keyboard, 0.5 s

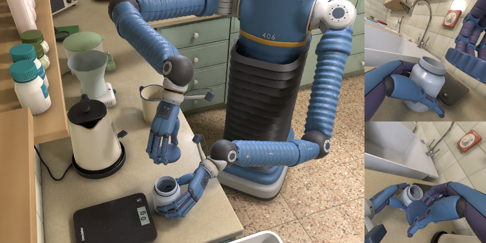R -52 749 699, -1 100 -1, -42 -2 -91, 67, tips 15 0 143, 23 82 143, 6 83 142, -10 78 137. L -80 868 627, -93 34 -11, -8 10 99, 81, tips 16 3 143, 23 -92 142, 6 -93 143, -10 -96 138. Camera 1724, -1 67 74, 100 2 0

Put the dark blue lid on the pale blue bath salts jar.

R> a10 f13 s70 q18 x15 L> x16 thumb -1 -1 0
